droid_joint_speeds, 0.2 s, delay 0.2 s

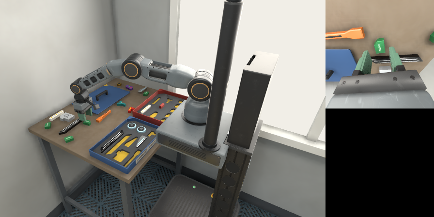R joints -16 73 48 0 59 7, 651 175 876, 0 0 -100, -17 99 0, 46. Torso joints 587. Base. Camera -226 857 1606, 41 -73 -55, -87 -50 1

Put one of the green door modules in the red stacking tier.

[0.00, 0.06, -0.03, 0.00, -0.03, 0.05, 0.51, 0.000, 0.000, 0.000, 0.00]
